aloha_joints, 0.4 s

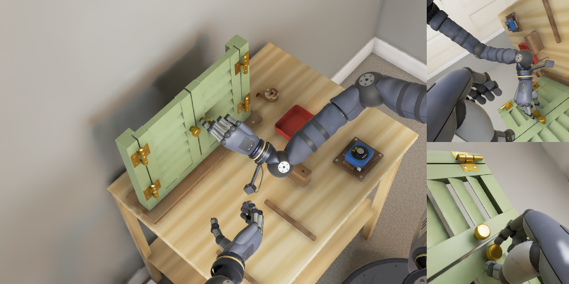R joints 69 17 -99 77 -59 -75 88, 713 -25 211, 97 -23 0, 12 49 86, 16, tips 15 27 124, 15 70 125, 6 45 69, -10 42 62, -22 41 55. L joints 73 79 -63 109 145 -56 -149, 506 228 309, 77 -58 -29, 64 74 22, 55, tips 15 -11 124, 21 -82 125, 4 -82 125, -13 -83 121, -28 -84 109. Torso joints 637. Base. Camera 202 681 1481, 31 -44 -84, -87 -49 -7
[1.282, 1.378, -1.102, 1.909, 2.535, -0.969, -2.602, 0.58, 0.015, -0.011, 0.124, 0.021, -0.082, 0.125, 0.004, -0.082, 0.125, -0.013, -0.083, 0.121, -0.028, -0.084, 0.109, 1.196, 0.290, -1.733, 1.347, -1.028, -1.306, 1.528, 0.16, 0.015, 0.027, 0.124, 0.015, 0.070, 0.125, 0.006, 0.045, 0.069, -0.010, 0.042, 0.062, -0.022, 0.041, 0.055, 0.637, 0.000, 0.000, 0.000]

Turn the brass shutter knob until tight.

[1.282, 1.378, -1.102, 1.909, 2.535, -0.969, -2.603, 0.58, 0.015, -0.011, 0.124, 0.021, -0.081, 0.125, 0.004, -0.082, 0.125, -0.013, -0.083, 0.121, -0.028, -0.085, 0.109, 1.196, 0.289, -1.732, 1.347, -1.028, -1.307, 1.528, 0.05, -0.001, 0.035, 0.123, 0.031, 0.061, 0.124, 0.006, 0.045, 0.068, -0.010, 0.042, 0.062, -0.022, 0.041, 0.055, 0.637, 0.000, 0.000, 0.000]
